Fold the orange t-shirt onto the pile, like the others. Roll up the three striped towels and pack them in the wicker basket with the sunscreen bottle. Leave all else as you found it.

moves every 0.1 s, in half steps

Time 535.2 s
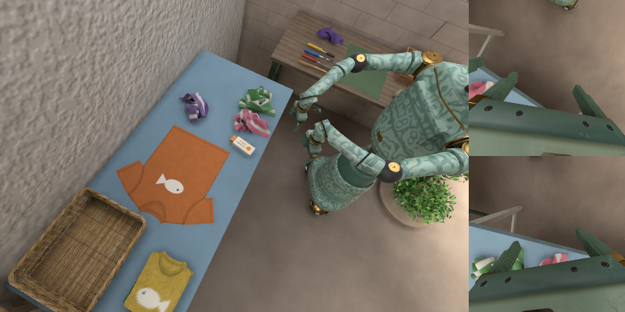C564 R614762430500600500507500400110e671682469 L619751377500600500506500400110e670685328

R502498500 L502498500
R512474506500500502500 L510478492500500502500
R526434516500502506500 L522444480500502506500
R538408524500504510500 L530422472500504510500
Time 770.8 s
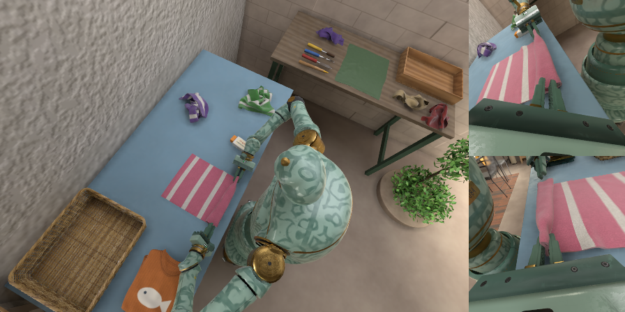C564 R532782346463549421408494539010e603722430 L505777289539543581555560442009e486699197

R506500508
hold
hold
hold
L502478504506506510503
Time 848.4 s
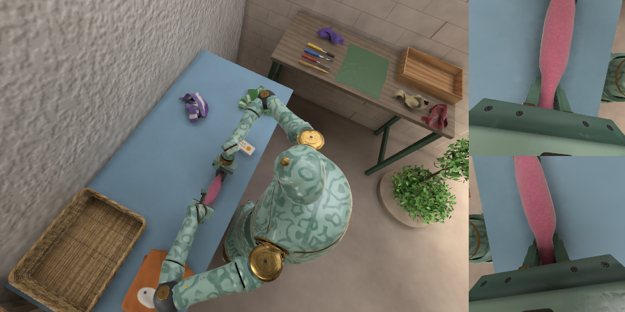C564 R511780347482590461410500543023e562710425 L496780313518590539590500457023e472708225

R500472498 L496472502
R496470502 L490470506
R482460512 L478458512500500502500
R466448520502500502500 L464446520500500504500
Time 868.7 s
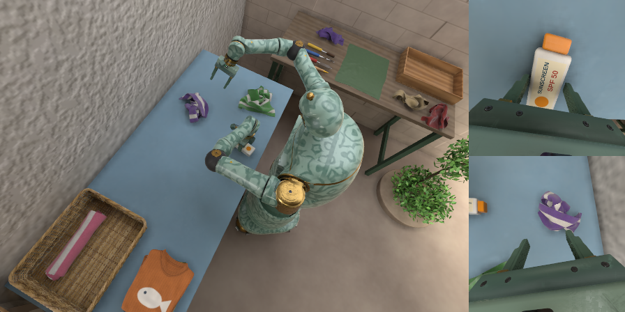C564 R504733466462590477413474541072e597686485 L545783399500600500561500580068e505710342

L500498500
L500498500500500500495
hold
L502500498500500500495
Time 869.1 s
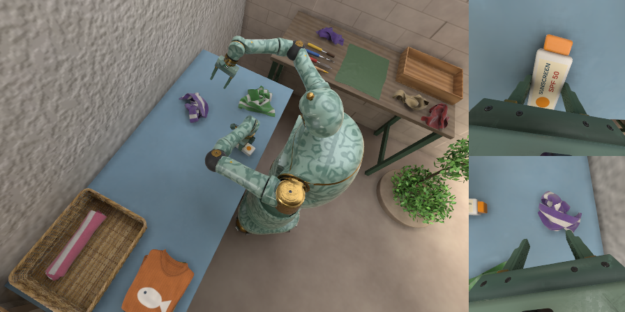C564 R504733466462590477413474542072e597686485 L545783399500600500561500580058e505710342

hold
L500500500500500500495
hold
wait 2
L498482500
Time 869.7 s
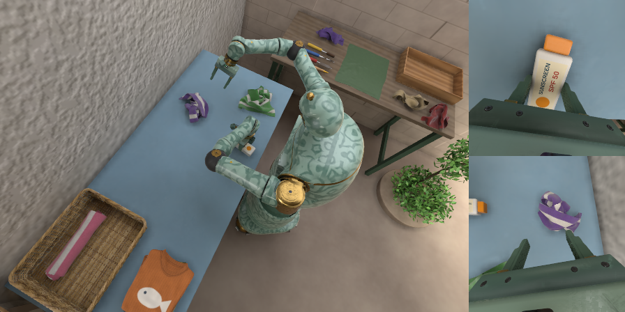C564 R504734466462590477413474542072e597686485 L545783399500600500561500580058e505710342

L494464500
L494456500
L490456496
L464456482500498500500
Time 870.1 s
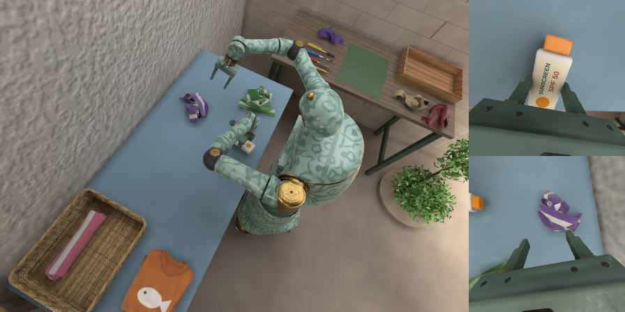C564 R504733466462590476413474542072e597686485 L542773399500600500561500580058e503705341

L438460464500494500500
L428462456500492500500
L426460456498492500500
L426460458498492500500
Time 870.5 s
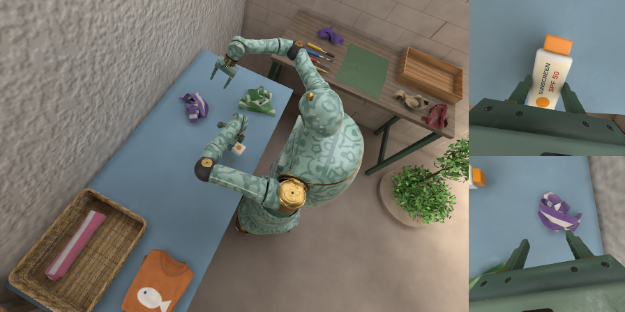C564 R504733466462590477413474541072e597686485 L526765389500600500556500583058e496698327

L428462458500494500500
L426462458500494500500
L426462458498492500500
L426460458498492502500
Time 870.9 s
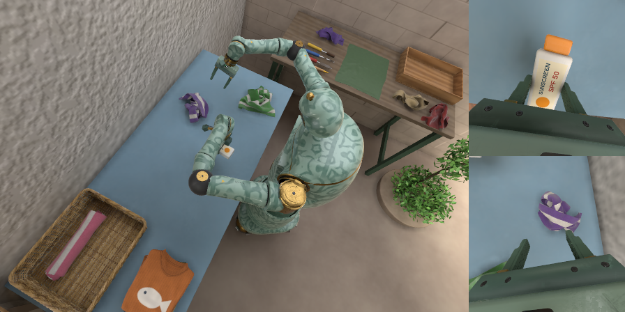C564 R504734466462590477413474541072e597686485 L509757380501600500551500586058e492691313

L428460458500492502500
L428462456500492500500
L432464460500494500500
L458476476
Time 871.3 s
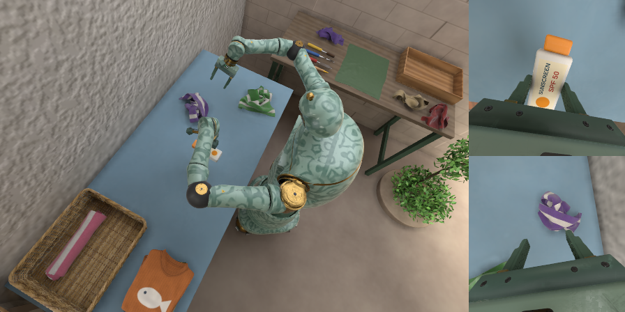C564 R504733466462590477413474541072e597686485 L494749371500600501547499588058e492686300

hold
hold
L502498500
hold
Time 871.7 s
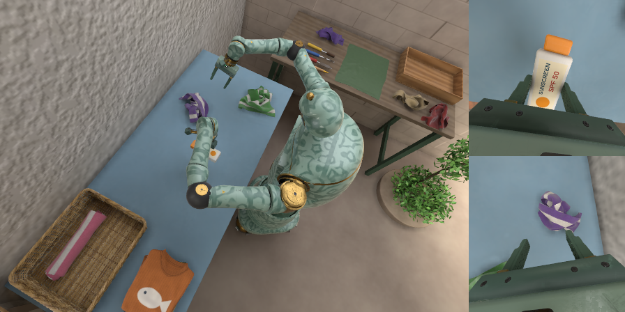C564 R504734466462590477413474542072e597686485 L494749371500600500547500588058e492685299

L502498500500498500500 B501507500
L502498500 B503519500
B504531500
B506542500
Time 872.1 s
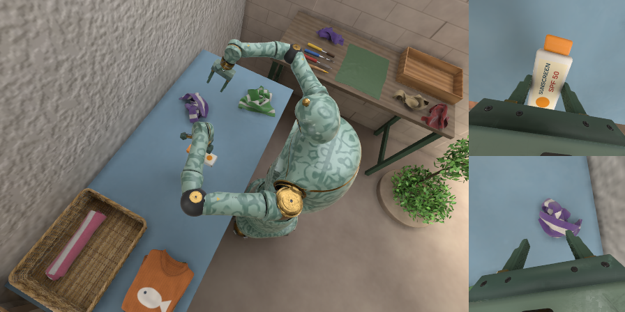C564 R498734458462590476413474541072e593686478 L488749362500600500546500589058e487685293

B507550500
B508557500
B508560500
B508560500
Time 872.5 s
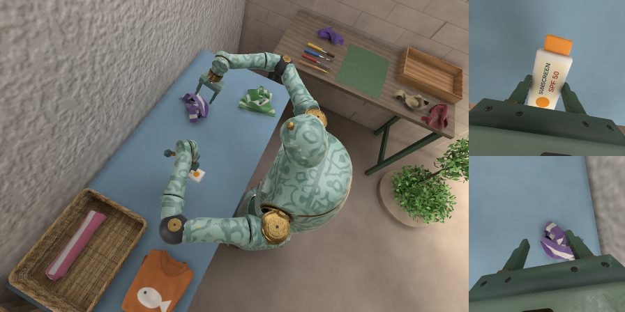C564 R484734436462590477413474541072e579686458 L474749341500600500546500589058e474685272

B508556501
B507550500
B506541500
B504530500
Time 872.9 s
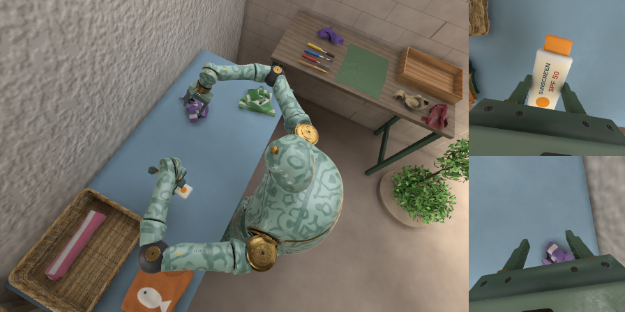C564 R472733419462590477413474541072e567686439 L462749323500600500546500589058e461685254

B502517500
hold
hold
hold
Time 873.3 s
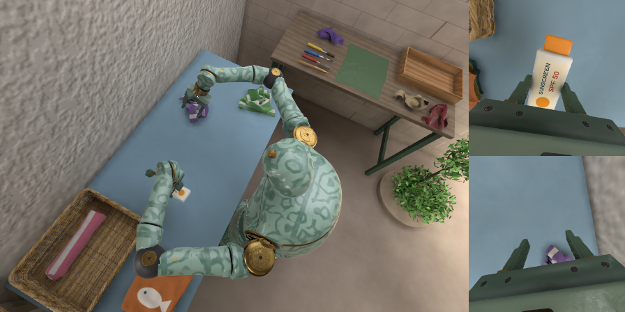C564 R471734417462590477413474541072e564686435 L461749322500600500546500589058e459685250

hold
hold
hold
hold
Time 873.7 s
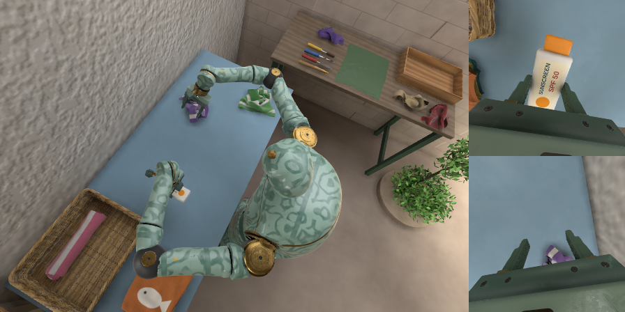C564 R471734417462590477413474541072e564686435 L461749322500600500546500589058e459685250

L464498478
L428498456500498500500
L416498448
L416498448
